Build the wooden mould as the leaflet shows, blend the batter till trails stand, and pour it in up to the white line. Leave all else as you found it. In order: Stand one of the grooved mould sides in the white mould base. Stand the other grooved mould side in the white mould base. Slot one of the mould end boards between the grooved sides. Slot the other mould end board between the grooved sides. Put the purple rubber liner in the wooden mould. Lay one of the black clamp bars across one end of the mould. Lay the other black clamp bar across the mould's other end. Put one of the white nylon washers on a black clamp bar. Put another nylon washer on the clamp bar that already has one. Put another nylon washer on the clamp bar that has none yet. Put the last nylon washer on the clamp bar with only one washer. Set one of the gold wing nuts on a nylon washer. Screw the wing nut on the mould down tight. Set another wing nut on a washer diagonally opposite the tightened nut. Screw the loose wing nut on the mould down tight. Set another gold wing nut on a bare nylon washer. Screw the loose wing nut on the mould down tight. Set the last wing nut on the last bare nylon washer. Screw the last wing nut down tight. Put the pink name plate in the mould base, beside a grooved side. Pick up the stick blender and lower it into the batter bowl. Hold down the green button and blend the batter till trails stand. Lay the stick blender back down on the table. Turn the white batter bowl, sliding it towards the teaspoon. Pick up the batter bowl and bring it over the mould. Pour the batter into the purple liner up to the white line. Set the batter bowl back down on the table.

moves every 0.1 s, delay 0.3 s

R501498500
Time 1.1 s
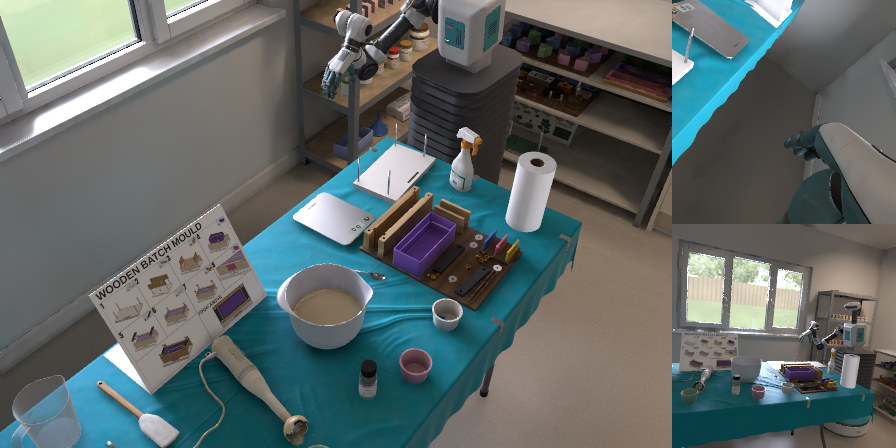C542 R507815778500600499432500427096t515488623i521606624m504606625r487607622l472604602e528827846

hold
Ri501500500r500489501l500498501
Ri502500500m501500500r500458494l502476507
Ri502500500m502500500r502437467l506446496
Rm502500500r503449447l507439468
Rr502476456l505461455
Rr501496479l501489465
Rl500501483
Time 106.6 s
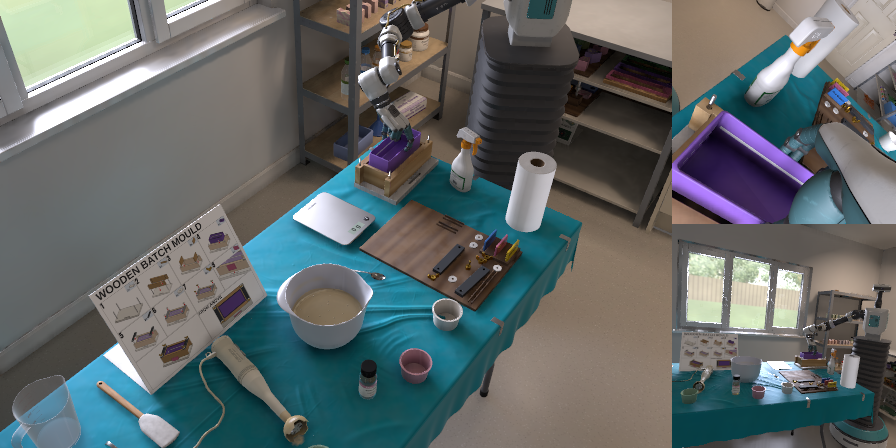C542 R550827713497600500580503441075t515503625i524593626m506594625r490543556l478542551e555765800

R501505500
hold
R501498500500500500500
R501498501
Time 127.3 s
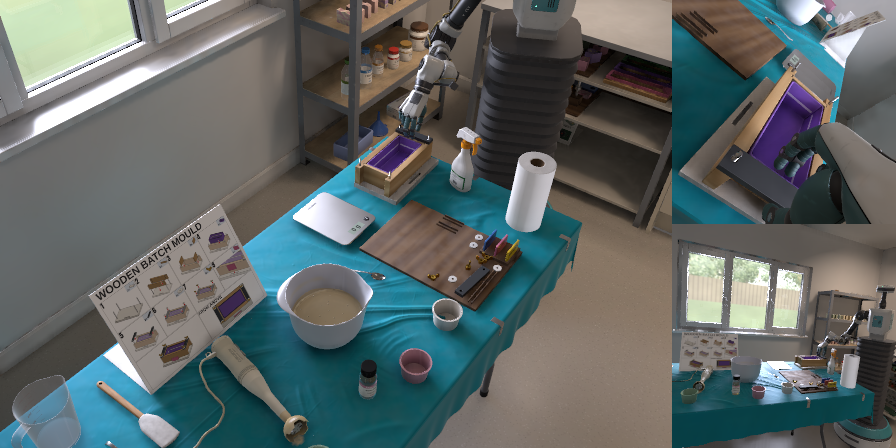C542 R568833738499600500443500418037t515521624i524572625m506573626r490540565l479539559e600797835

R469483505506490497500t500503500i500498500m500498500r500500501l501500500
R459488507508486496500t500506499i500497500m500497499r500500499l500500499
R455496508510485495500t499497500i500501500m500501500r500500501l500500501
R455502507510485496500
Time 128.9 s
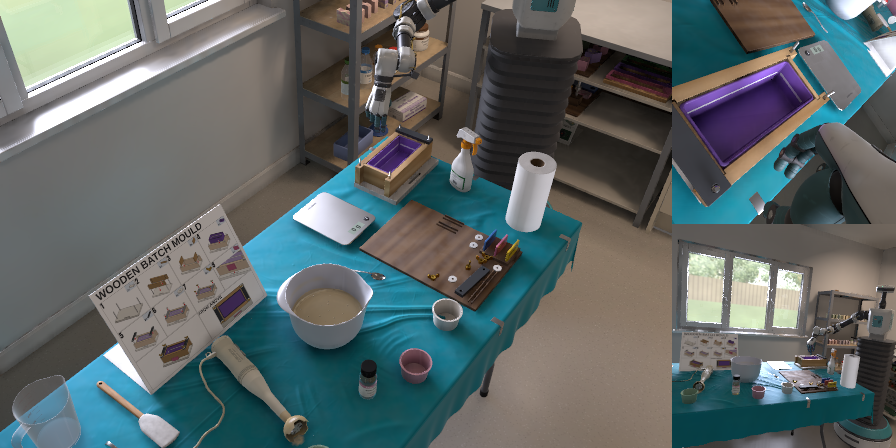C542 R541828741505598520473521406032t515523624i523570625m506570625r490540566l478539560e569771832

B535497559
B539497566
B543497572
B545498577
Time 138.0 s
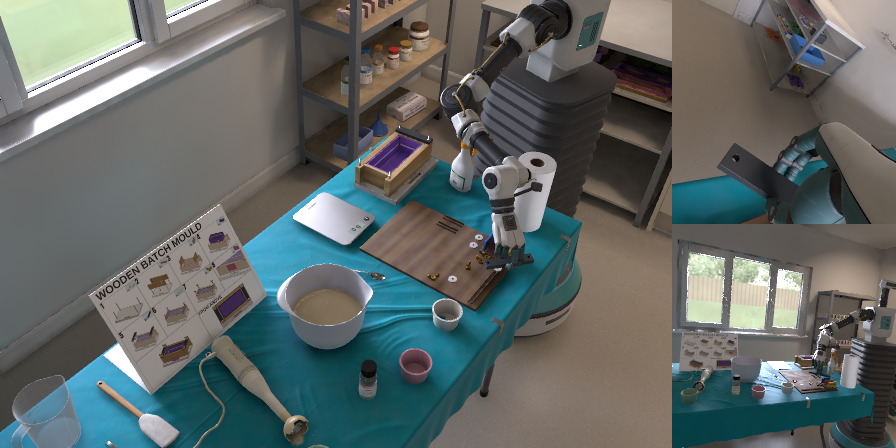C542 R616823571501600497519497402023t515527624i523565625m506566625r490542556l478542551e591765674

hold
R500499501
R500500501
hold
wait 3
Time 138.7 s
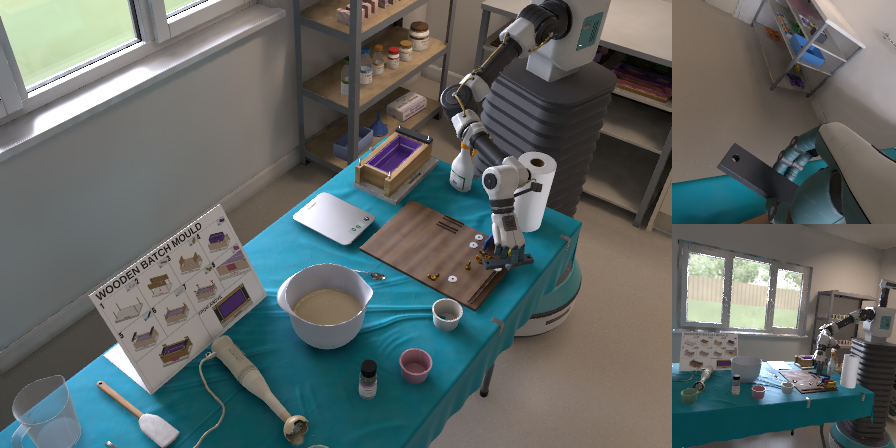C542 R616823571501600498520497402023t515527624i523565625m506566625r490542556l478542551e591765674

B499501495
B499503485
R501497502 B499505473
B498507462
B497509452
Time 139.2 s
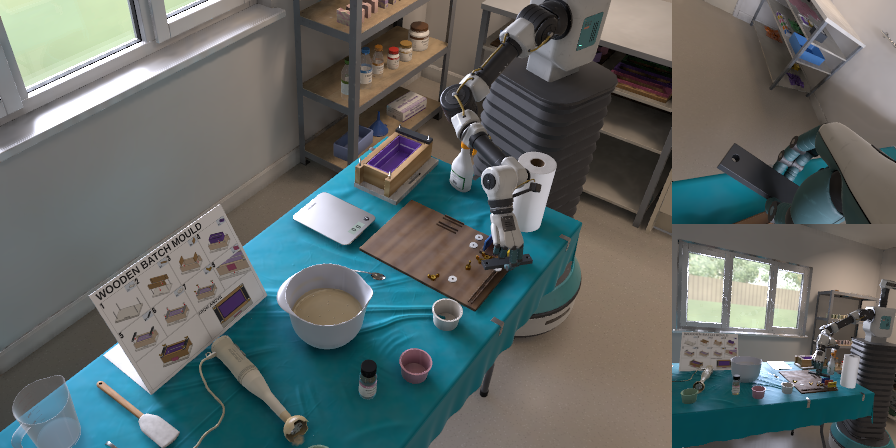C542 R614823571501600498519498402023t515527624i523565625m506566625r490542556l478542551e591766675

B497511444
B497513436
B497514429
B497515424
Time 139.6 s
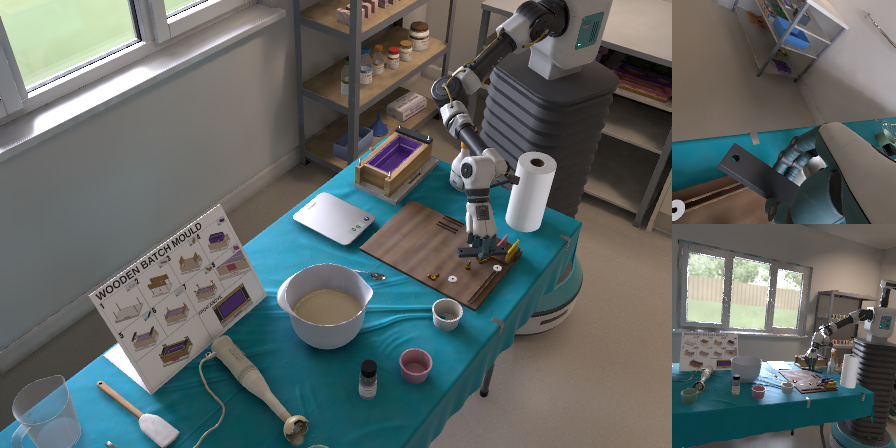C542 R597823583501600498507498400023t515527624i523565625m506566625r490542556l478542551e586766687

B497515420
B497516417
B496516417
B496516418
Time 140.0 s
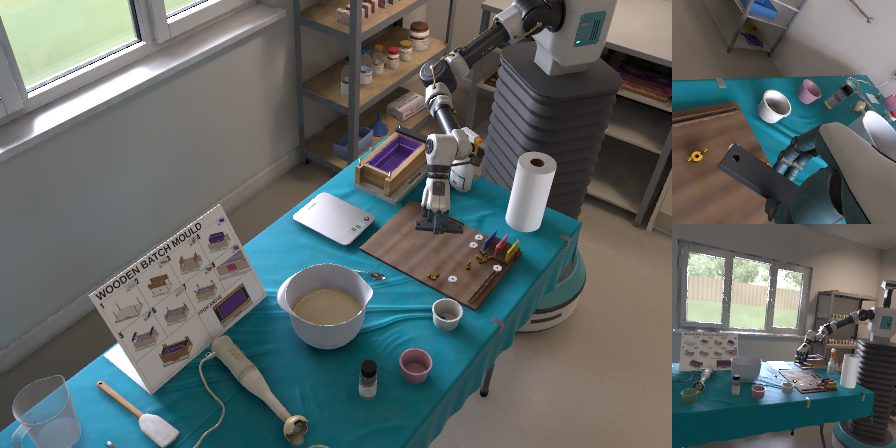C542 R569823609500600497486497401023t515527624i523565625m506566625r490542556l478542551e580765711

R502498501 B497515422
B497514425
B497513431
B497512437
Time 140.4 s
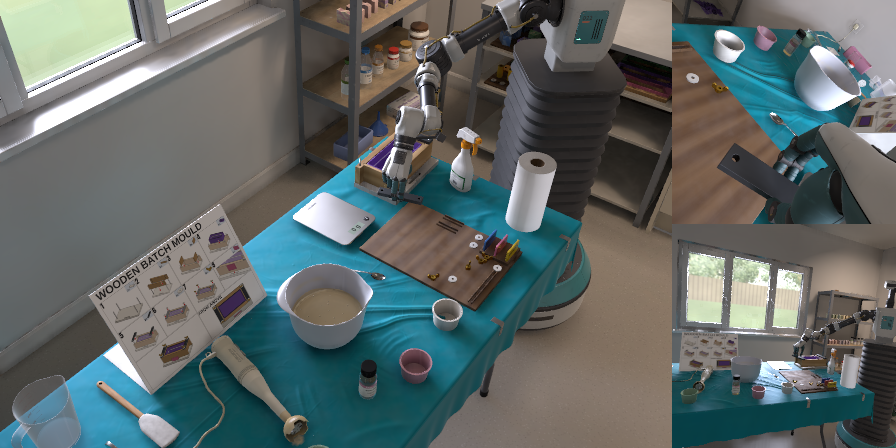C542 R546823645500600497463497407023t515527624i523565625m506566625r490542556l478542551e580765742

B498511446
B498509455
B498506466
B499504477
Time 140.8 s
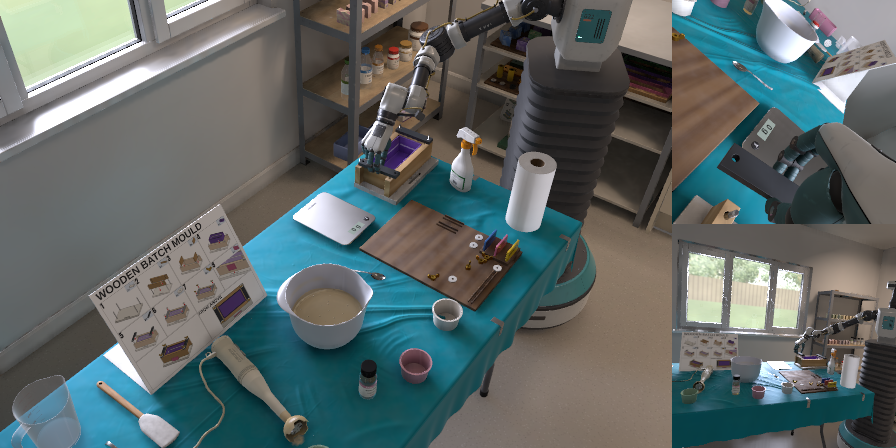C542 R533823678499600497446497416023t515527624i523565625m506566625r490542556l478542551e586766767

B499502488
hold
hold
R502498499
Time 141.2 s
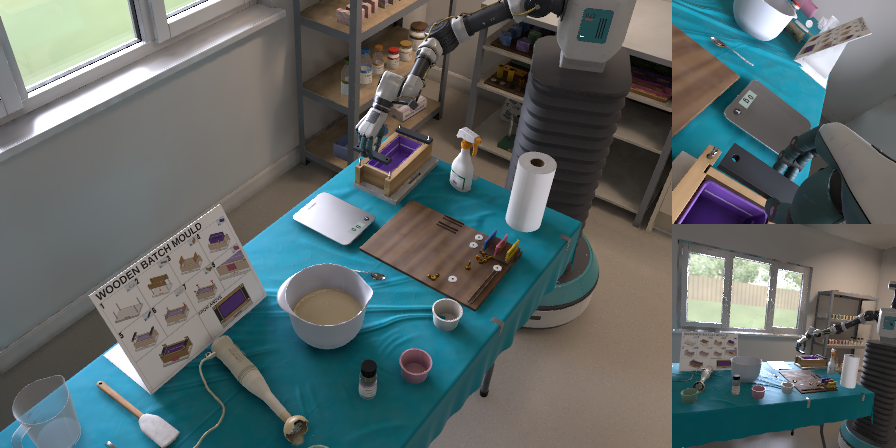C542 R529823695499600497438497421023t515527624i523565625m506566625r490542556l478542551e591766780

R504499494500499500500
R506499488500498500500t502513497i499492498r500501500
R507502483500497500500
R508504481500497501500
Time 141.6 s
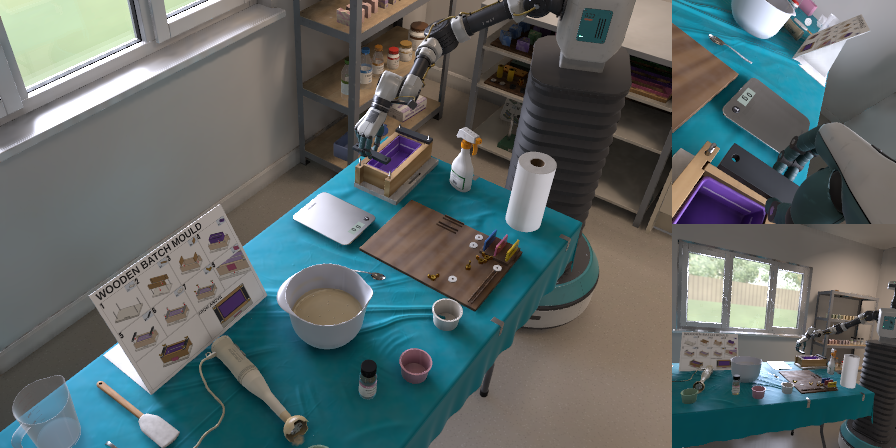C542 R529823695499600498438497421023t515527624i523565625m506566625r490542556l478542551e591766781

R507505485
R504503492
R502501498500499500500
hold
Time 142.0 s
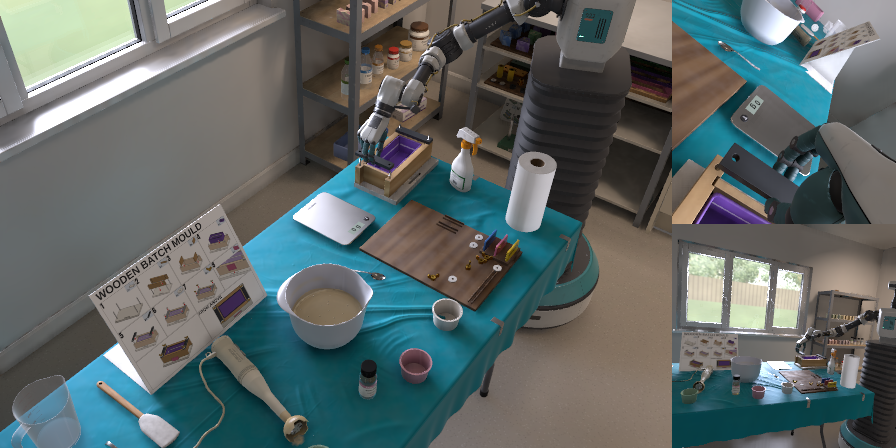C542 R531825688499600498441497419023t516527624i523565625m506565625r490543556l478542551e594772775

hold
hold
hold
hold
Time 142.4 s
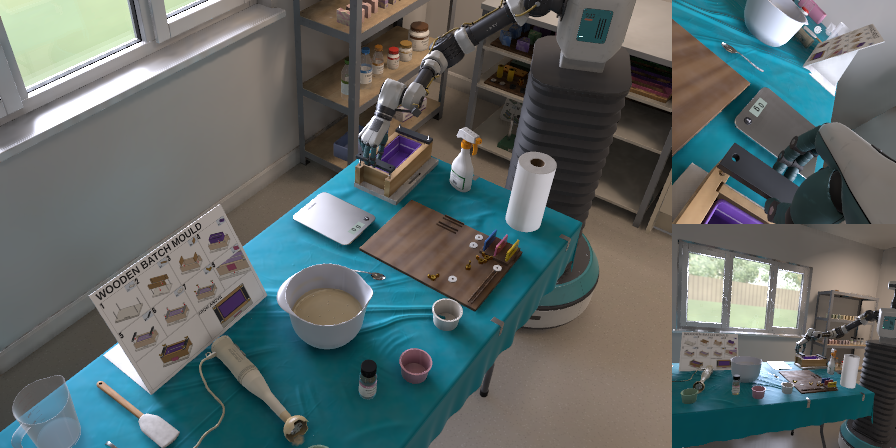C542 R532826687499600497442497419023t516527624i523565625m506565625r490543556l478542551e596774772

R501497501
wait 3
R501499501500500499500
R500500501501500498500
R500501501501499498500
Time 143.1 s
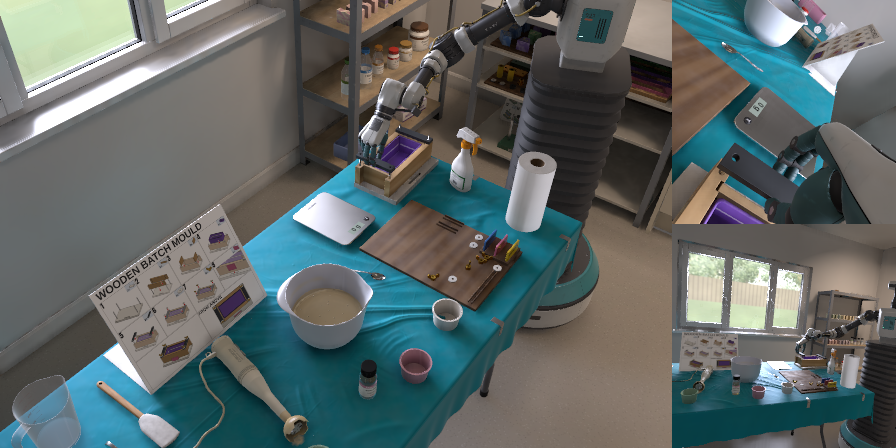C542 R532826687499600497442497419023t516527624i523565625m506565625r490543556l478542551e595774772

R501501500501499498500
Rt500514497m500495499
hold
hold
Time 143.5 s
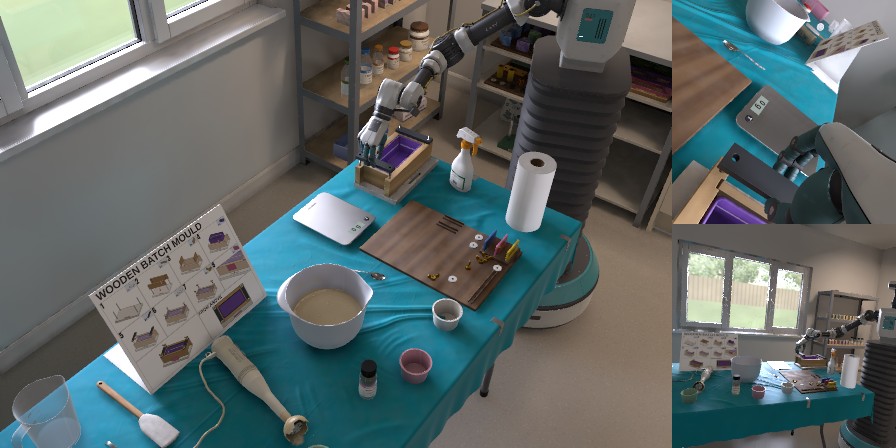C542 R531827688501600498442499418023t516527624i523565625m506565625r490543556l478542551e595774771

hold
R501498500501501501500
hold
R502499500502502501500
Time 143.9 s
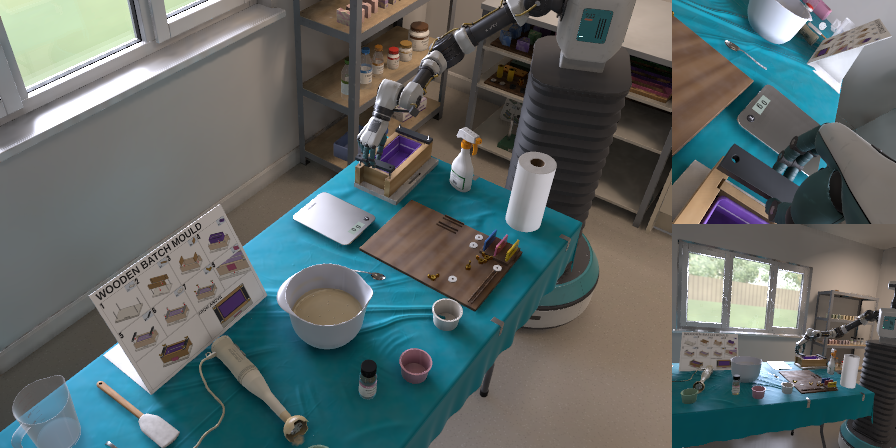C542 R531827687502600499443500418023t515527624i523565625m506566625r490543556l478542551e595774771

R502499500
R502500500501501501500
R501500500
hold
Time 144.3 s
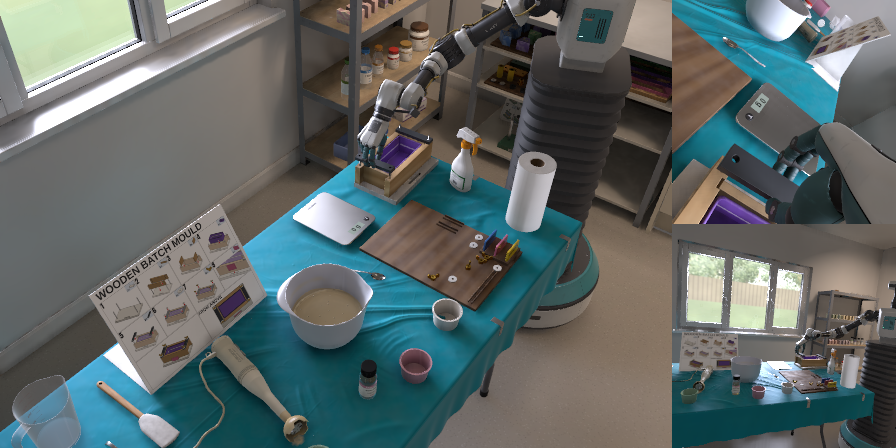C542 R531827687501600501441501419023t514527624i523565625m506566625r490543556l478542551e596775770

R502500500
Rt502513497
hold
hold
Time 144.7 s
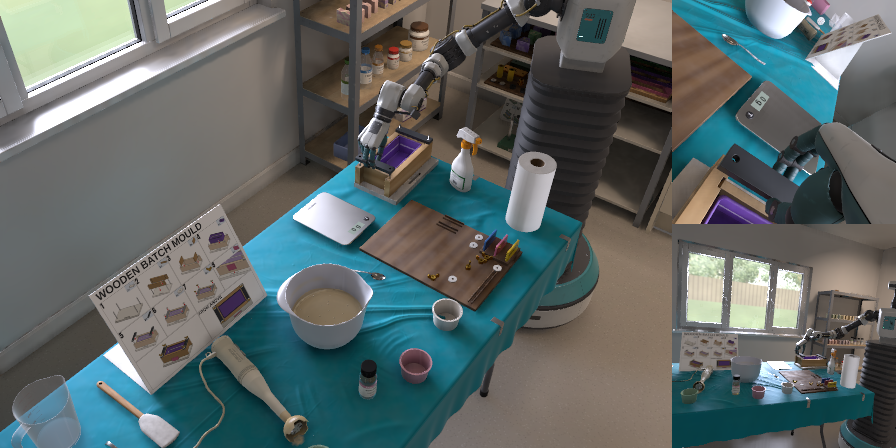C542 R531828687500600501441501420023t515527624i523565625m506566625r490543556l478542551e596775769

R501499500501500500500
R500500500501500499500
R499503500501500497500
R499506500501500496500
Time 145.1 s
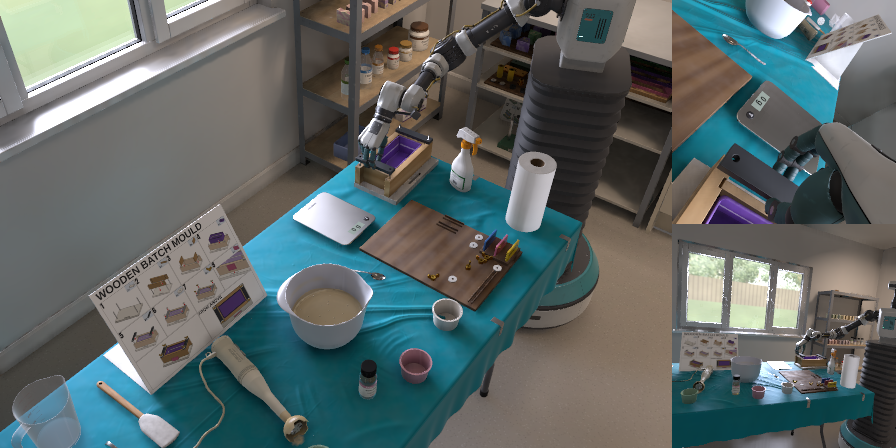C542 R532828687500600501441501419023t515527624i523565625m506566625r490543556l478542551e597776769

R500508501
R501508500500501500500
R502507500499500503500
R503506501499500505500
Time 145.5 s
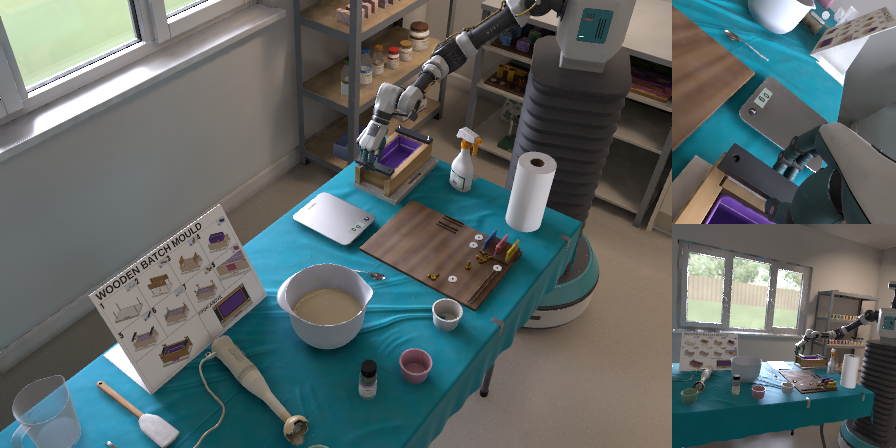C542 R531831687504600503441505420023t515527625i523565625m506565625r490543556l478542551e597776766

R503504501499500505500
hold
R502499500
hold
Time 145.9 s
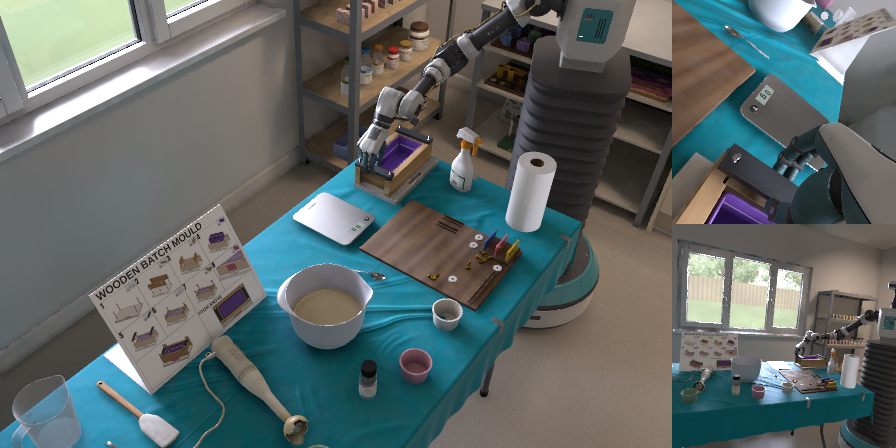C542 R531834687500600502440502420023t515527625i523565625m506565625r490543556l478542551e598778766

hold
Rt501507499i500496499m500497499
R501497500t500501500i500500501m500499500
Rt500498500i500502500m500502500
R501496500t500496500i500504500m500505500
R501496500t500495499i500506499m500507499r500499502l500499501
R501495501i500505500m500505500r500498504l501497503
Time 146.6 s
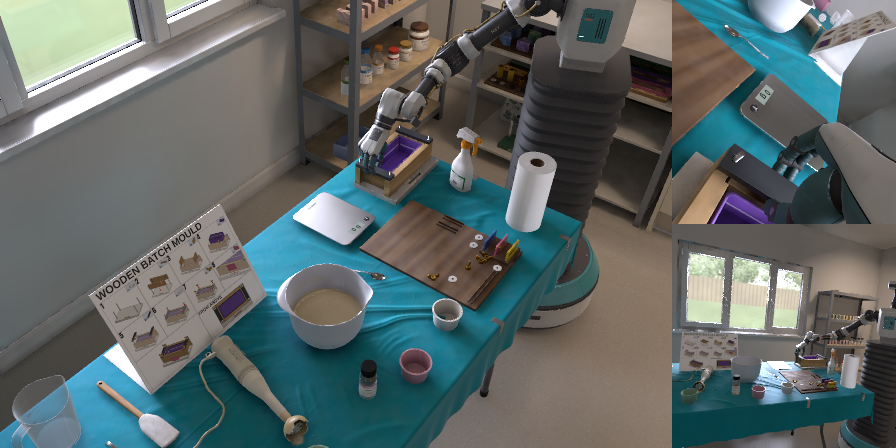C542 R532834687499600501440500420025t515526625i524565625m506565625r490543556l478542551e599779767

Rt500498500r500499503l501498505
Rr500499506l500499503
R502498500t500501500l500500502
Rr500499505l500500502
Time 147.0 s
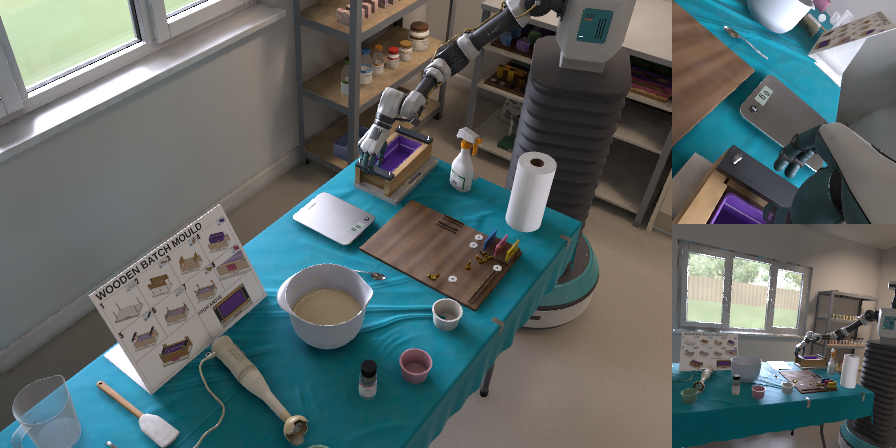C542 R531834687499600501440500420035t515521624i523571625m507572625r490542558l478540552e599779767

Rr500500502
R501495500r500500502l500500502
R501490500
R501488500l500500502
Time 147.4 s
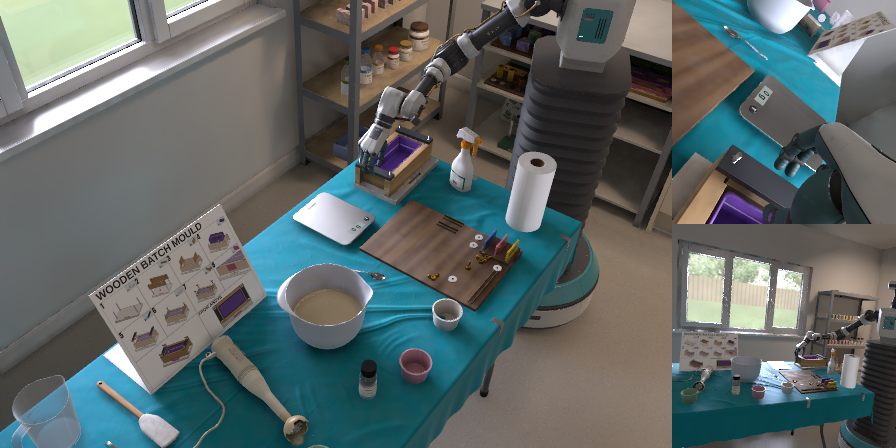C542 R532833687499600501440500420036t515521624i523572625m507572625r490541564l478539556e599778768

hold
hold
Rl501500501
hold
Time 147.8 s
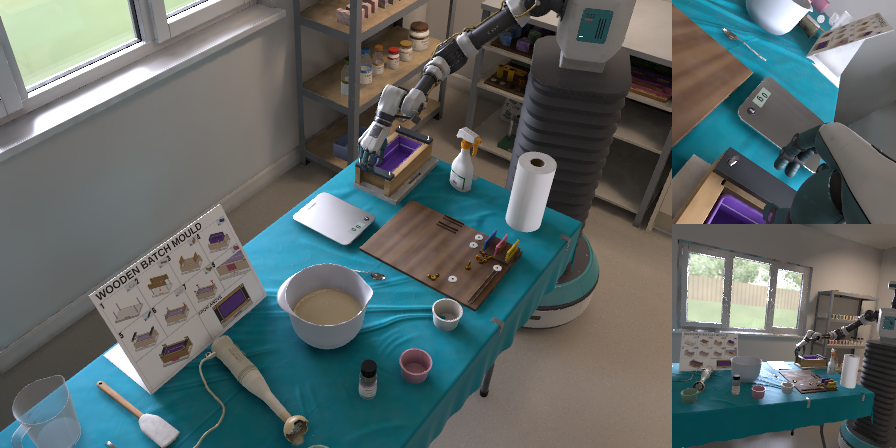C542 R531832687499600501440500420036t515521624i523572625m507572625r490541566l478539558e598777768

Ri500501500
Rt500496501i500505501m499496498
Rt500486502i498516502m499483487
Rt500475501i496525501m499475471
Rt500472498i494524498m500477456
Rt500480497i494518496m501488467
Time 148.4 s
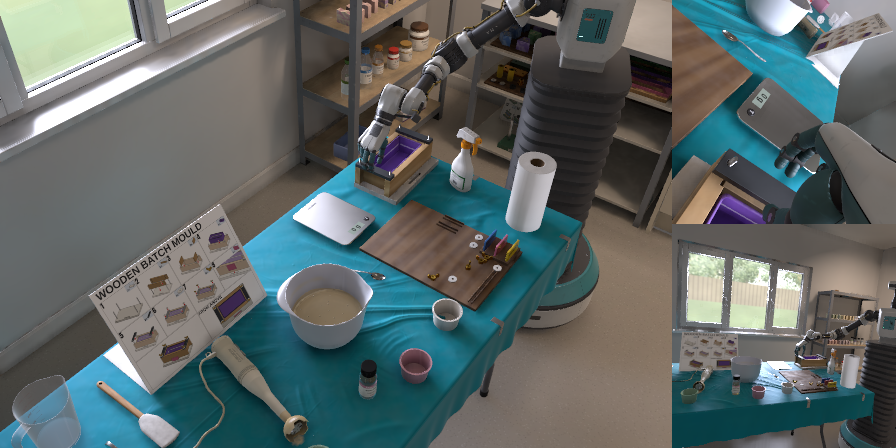C542 R531831687499600501440500420038t515519625i523575626m506570624r490541566l479539560e598777769

hold
Ri498506498m500499494
Rm500500496
R501498501t500510501i499494501
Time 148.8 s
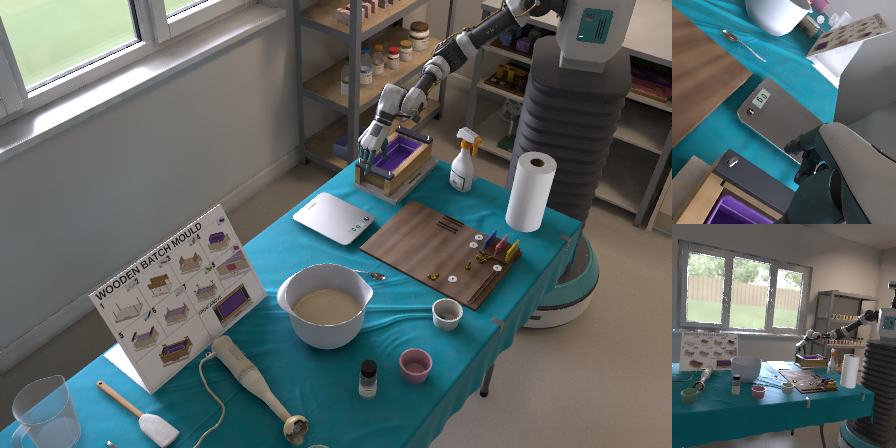C542 R531831687499600501440500420067t515490624i517602625m506543580r490541566l479539560e598777769

R499495506501499500500t500516500i499489501
R496492511501497499500t500515498i499488501m500500499
R494491515501496498500t500511493i500487493
R495492514500496498500t501511486i500487487
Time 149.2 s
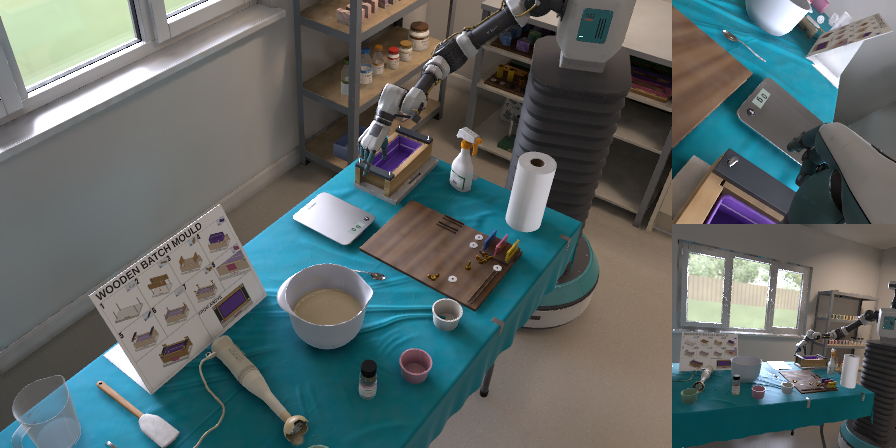C542 R531831688499600501440500420064t515494624i515602625m506543575r490541566l479539560e598777769

R497494509t501510485i501487483
R500496504t501511489i501489489
Rt501512495i502489495
Rt501508498i502490499
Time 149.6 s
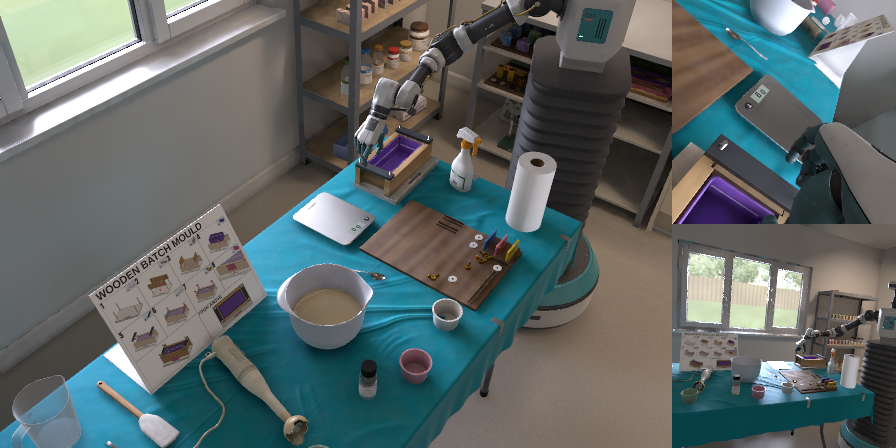C542 R529828693501600502444502417036t516512614i515582616m506543574r490541566l479539560e594772773

R501498500t501503500i501495500
Ri500497500
Rt500499500
Rt500503500
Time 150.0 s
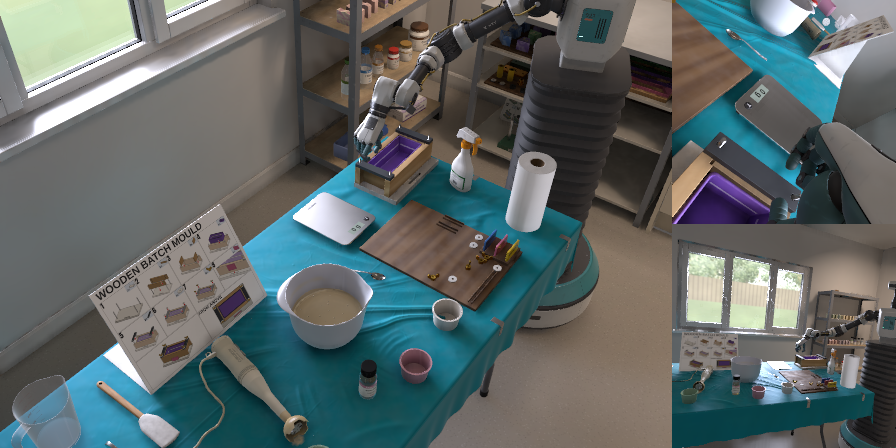C542 R529828693501600502444502417017t517524606i517569608m506543574r490541566l479539560e594771774

Rt499501499i500498499 B504502507
Rt500504499i501495499m500500498r500500498l500500498 B510504520
Rt500500499i500499500m500501500r500499500l499500500 B518508535
R502499496501500500500t500503499i500498499m500500499r500500499l500500499 B524511548
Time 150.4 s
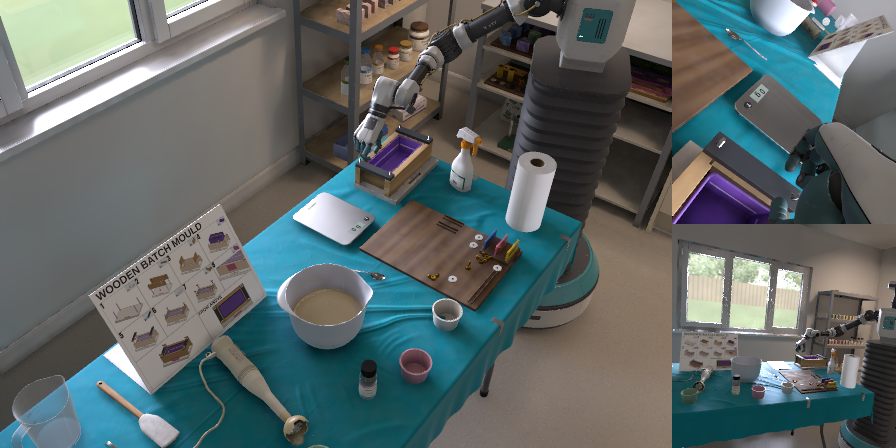C542 R529828693501600502444502417016t517524607i517568608m506543574r490541566l479539560e594771774

Rt500500501i499503501m500500501r500500501l500500501 B530514559
Rm500500501 B534516568
R501498500 B537517574
R501498500 B538518576
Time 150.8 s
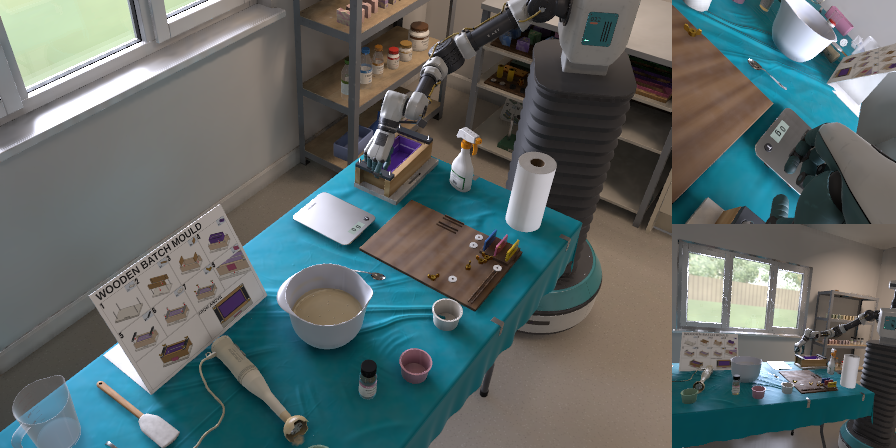C542 R538828666501600502454502411012t517527605i518565607m506543573r490540565l478539559e594771756

B537518575
B536517573
B532515565
B527513555
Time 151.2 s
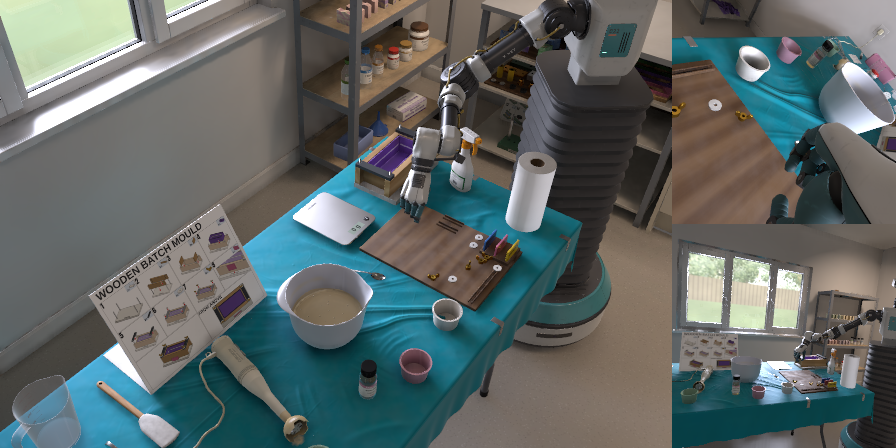C542 R565828614500600503474503403014t517526607i517568608m506544574r490540566l479539559e599771717

B521510543
B515506530
B508503515
hold
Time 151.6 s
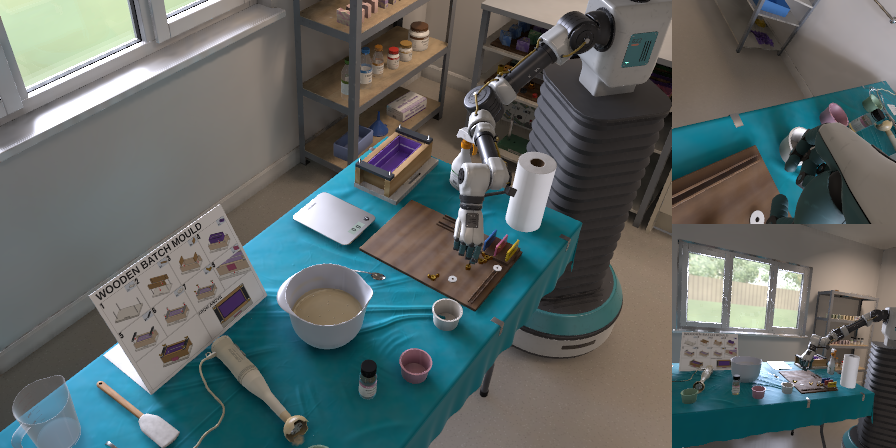C542 R595828577500600503492503400014t517526607i517568608m506544574r490540566l479539559e611771682

hold
hold
hold
hold
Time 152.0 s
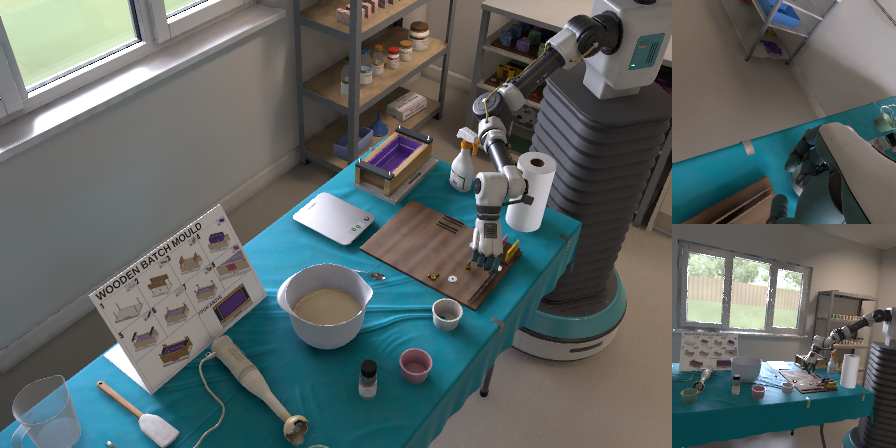C542 R602828570500600503496503400014t517526607i517568608m506544574r490540566l479539559e616771673

hold
hold
hold
R498502504
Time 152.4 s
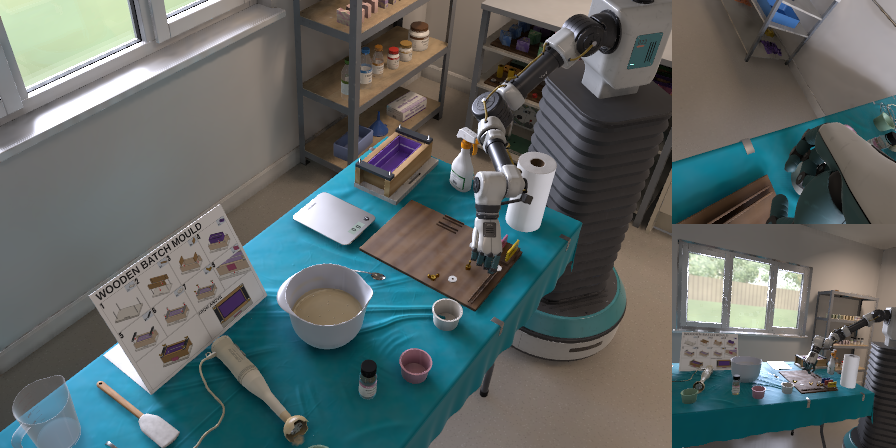C542 R602828570500600503496503400014t517526607i517568608m506544574r490540566l479539559e616771673

R494508507
R486518513499499500500
R479526517
R474533521499498500500
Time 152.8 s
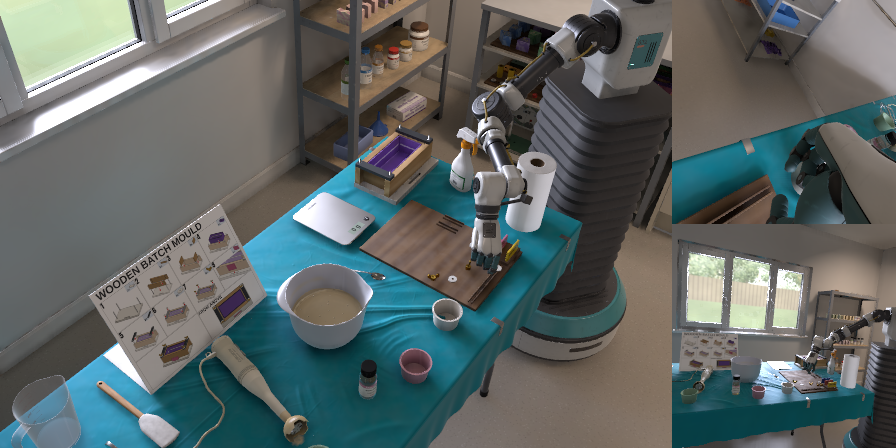C542 R602829571500600503496503400014t517526607i517568608m506544574r490540566l479539559e616771673

R472536522499498500500
R473535523499498500500
R476532521499499500500
R482523516499499500500
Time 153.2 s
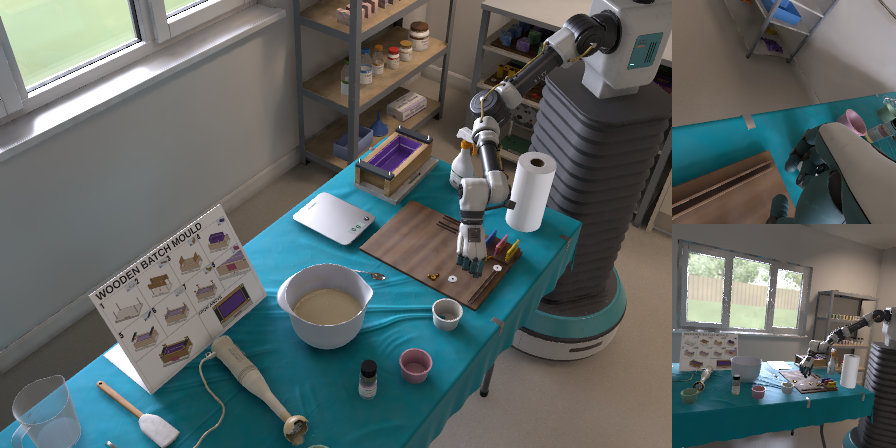C542 R593840577500600502498502400014t517526607i517568608m506544574r490540566l479539559e615771675

R490514510
R496505505
hold
hold
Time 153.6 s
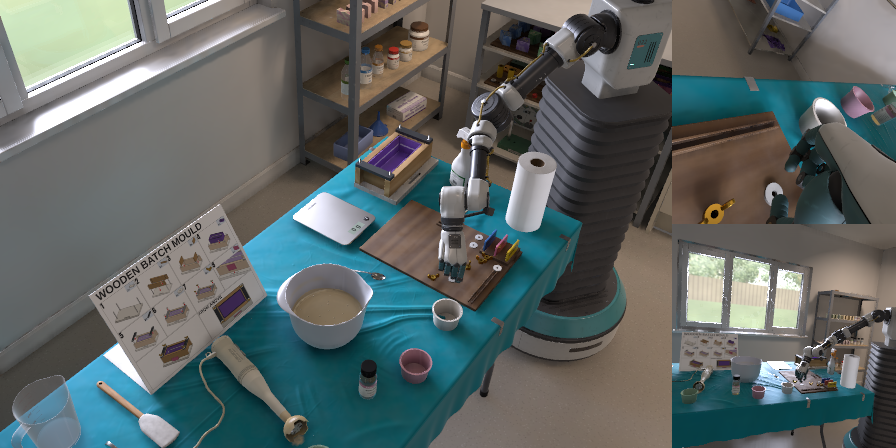C542 R584852584501600500500500400014t517526607i517568608m506544574r490540566l479539559e616773675

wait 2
R502497500
R503497500
R503497500
hold
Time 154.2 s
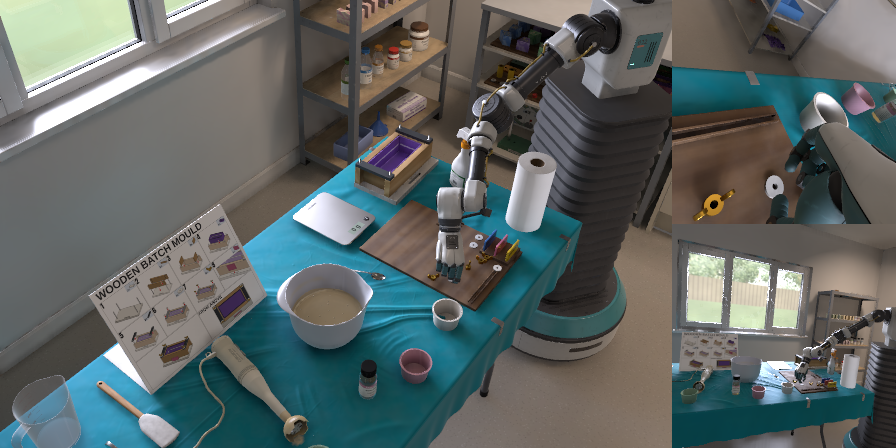C542 R583853585500600500500500400014t517526607i517568608m506544574r490540566l479539559e617773674

hold
R501501501
R500504501
R500508501
R500510501500501501500
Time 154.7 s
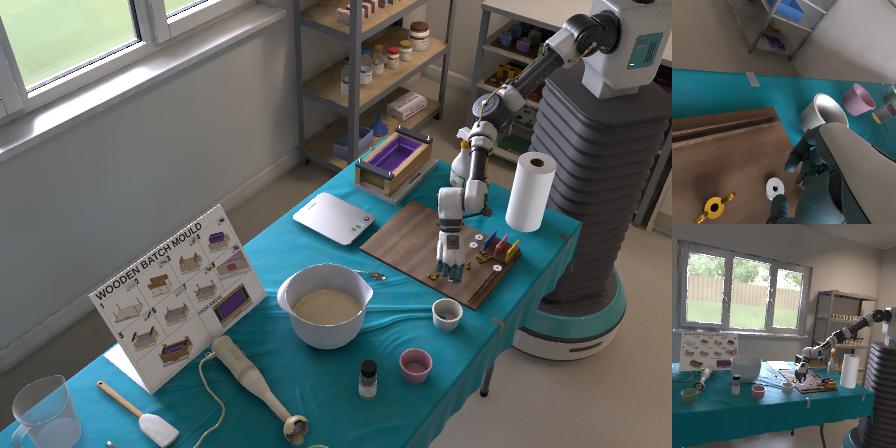C542 R584853584500600500500500400014t517526607i517568608m506544574r490540566l479539559e617774674

R501509501
R502506501
hold
hold
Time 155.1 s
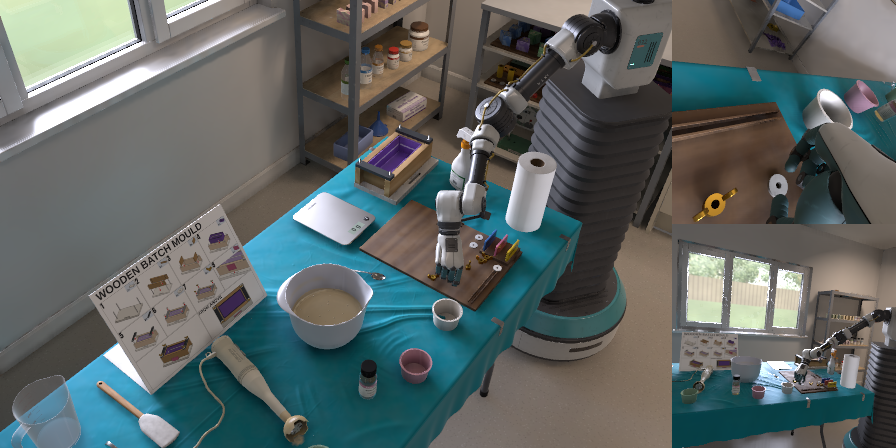C542 R583856584500600500499500400014t517526607i517568608m506544574r490540566l479539559e619775672

hold
Rt501505500i501495500
hold
hold
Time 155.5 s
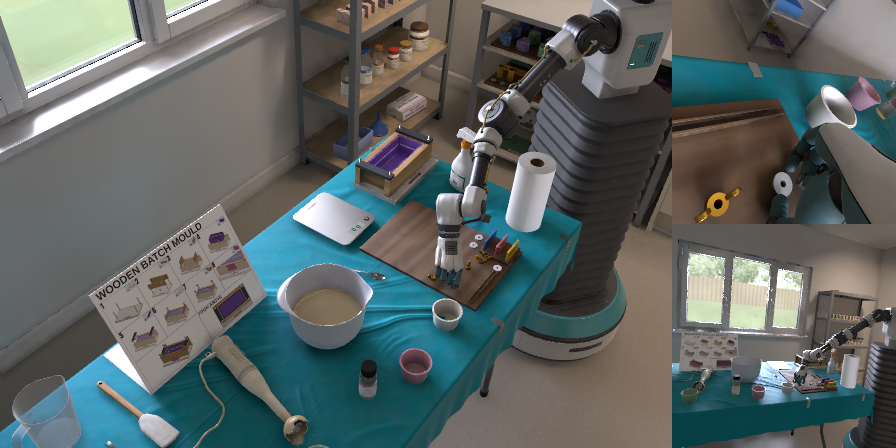C542 R583858584500600500499500400014t517526607i517568608m506544574r490540566l479539559e621776670

R502499502t500500499i499500500
Ri500498499m500500499r500500499
Rt500501498i501496498m500500497r500500497l501500497
hold
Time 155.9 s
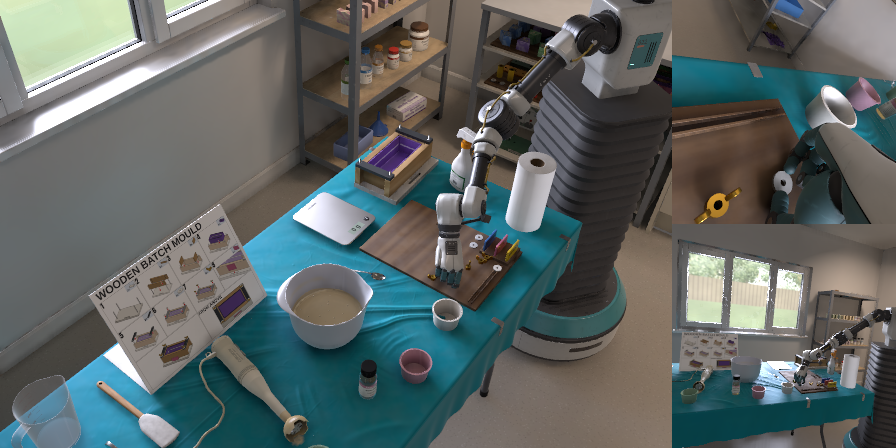C542 R583858584500600500499500400009t518530607i518565608m506544574r490540566l479539559e621776670

Rt500503499m500500497r500500497
Ri500496500m500500497r500500497l500500498
Rm500500497l500500498
Rm500500497r500500497l500500498
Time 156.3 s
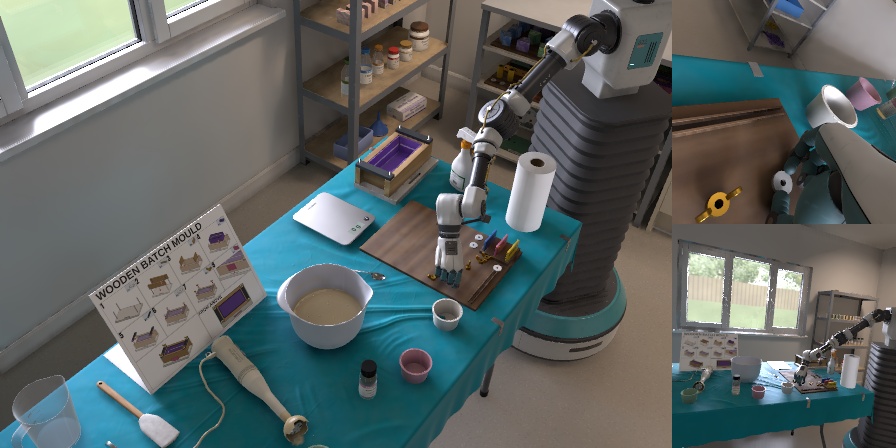C542 R583858584500600500499500400009t518530606i518564607m506544572r490540564l479539557e621776670

Rm500500497l500501498
R501498501
R501496501t500503499i501496499m500501498r499501498l500501498
R502492501
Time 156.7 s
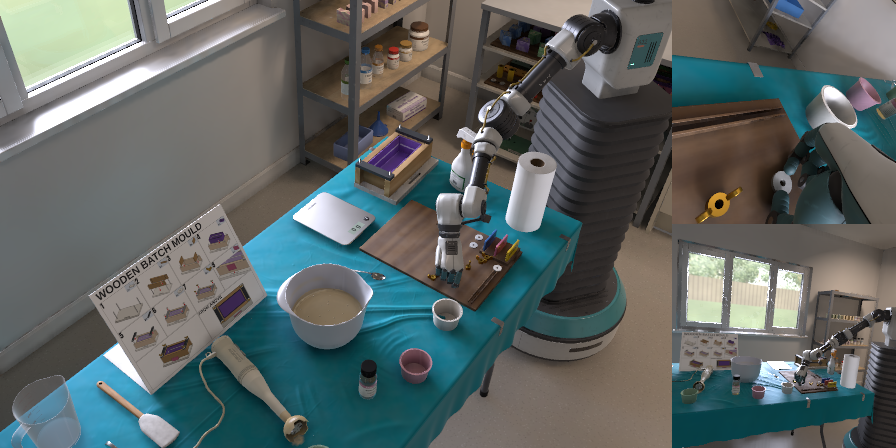C542 R583858584500600500499500400008t518530606i518564608m506544568r491540560l479539555e621776670

R503485500500499500500
R506475497499498499500t500504498i500496498m500500499r500502499l500501499
R509464493499497498500
R514456489500496497500
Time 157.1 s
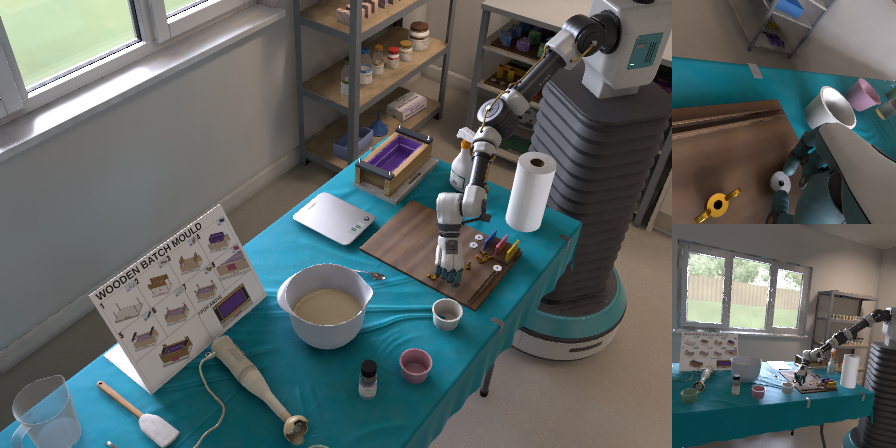C542 R583857584500600500499500400008t518530606i518563608m506545565r490541558l478540552e620776671

R516451485500495497500
R517451484501495497500
R515455486501495497500
R512466489500496497500
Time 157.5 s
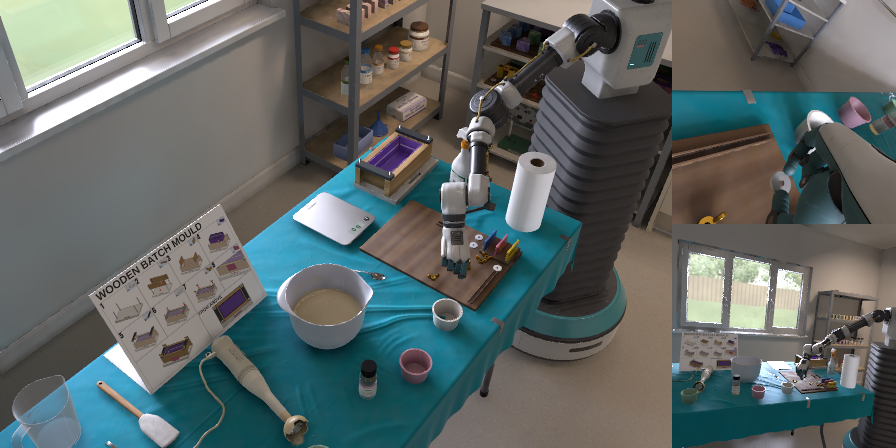C542 R587844581502600500503500400008t518530606i518563608m506544565r490543557l478541552e614770675

R508477493
R505488497500499499500
hold
hold
